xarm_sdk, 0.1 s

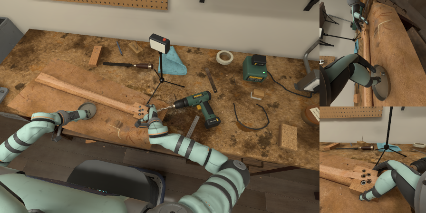R 423 -39 25, 16 69 -71, 97 -23 0, 67, tips 12 0 105, 18 79 106, 3 79 105. L 356 239 35, 40 25 -88, -54 84 -1, 7, tips 13 -25 104, 13 -53 105, 5 -36 62. Base. Camera 119 -211 750, 44 12 -89, 20 -98 -4
right.set_servo_cartesian([422.7, -38.9, 25.5, 179.6, -44.9, 77.1])
right.set_gripper_position(703)
right.move_thumb(11.6, 0.0, 104.9)
right.move_index(17.7, 79.0, 105.7)
right.move_middle(3.2, 79.5, 105.2)
left.set_servo_cartesian([356.0, 239.3, 34.9, -179.6, 28.2, -147.0])
left.set_gripper_position(77)
left.move_thumb(12.9, -24.8, 104.3)
left.move_index(12.8, -53.1, 105.1)
left.move_middle(5.2, -36.2, 62.1)
base.move(0.0, 0.0, 0.0)

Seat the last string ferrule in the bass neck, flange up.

right.set_servo_cartesian([422.6, -39.1, 26.6, 179.3, -44.9, 77.4])
right.set_gripper_position(546)
right.move_thumb(12.6, 26.1, 103.9)
right.move_index(18.0, 61.3, 105.8)
right.move_middle(3.4, 69.6, 104.3)
left.set_servo_cartesian([355.8, 238.0, 24.1, -179.6, 28.2, -147.0])
left.set_gripper_position(79)
left.move_thumb(13.0, -24.6, 104.3)
left.move_index(13.0, -53.1, 105.5)
left.move_middle(5.1, -36.1, 62.0)
base.move(0.0, -0.1, 0.0)
